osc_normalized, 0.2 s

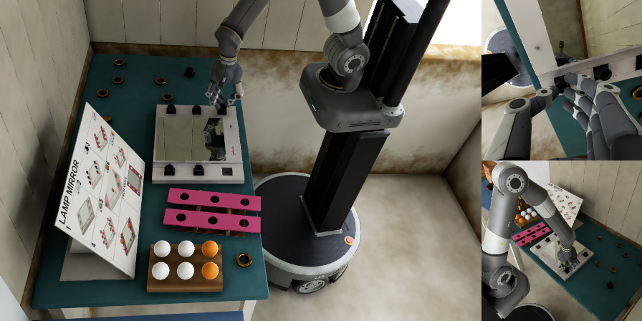R 419 -123 924, 0 0 -100, 90 -44 0, 8, tips 0 -17 176, 30 13 178, 0 14 178, -30 14 178. Base. Camera 731 1059 1923, -23 -64 -73, -97 22 11

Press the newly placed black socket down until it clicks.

[0.000, 0.001, -0.026, 0.000, 0.000, 0.000, 1.00, 0.000, 0.013, 0.000, 0.000, -0.021, 0.000, 0.000, -0.016, 0.000, 0.000, -0.014, 0.000, 0.000, 0.000, 0.000]
